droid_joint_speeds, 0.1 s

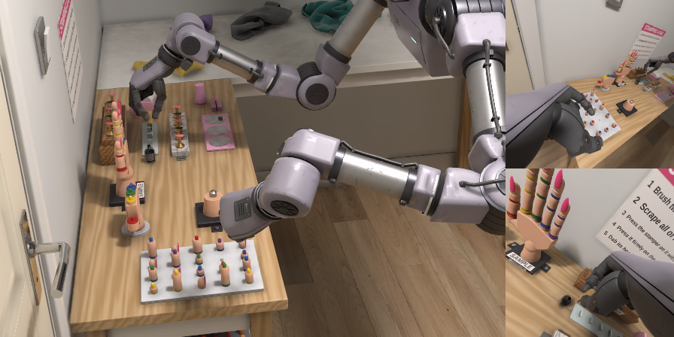R joints 28 2 94 1 -83 0, 616 -287 126, 3 -2 -100, 100 0 3, 6, tips 15 35 124, 21 55 125, 5 57 126, -12 43 56, -28 40 51. L joints 3 58 114 95 -68 23, 442 312 182, -29 -67 -69, -96 25 16, 23, tips 15 -20 125, 23 -73 125, 5 -43 74, -11 -40 66, -27 -38 59. Torso joints 489. Base. Camera 565 1565 949, -9 -88 -47, -99 13 -5

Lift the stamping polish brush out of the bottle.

[0.04, -0.05, -0.05, -0.05, 0.01, 0.00, 1.00, 0.000, 0.000, 0.000, 0.000, 0.000, 0.000, 0.000, 0.000, 0.000, 0.000, 0.000, 0.000, 0.000, 0.000, 0.000, 0.00, 0.01, 0.00, 0.01, 0.00, 0.00, 0.75, 0.000, 0.000, 0.000, 0.000, 0.000, 0.000, 0.000, 0.000, 0.000, 0.000, 0.000, 0.000, 0.000, 0.000, 0.000, 0.000, 0.000, 0.000, 0.00]
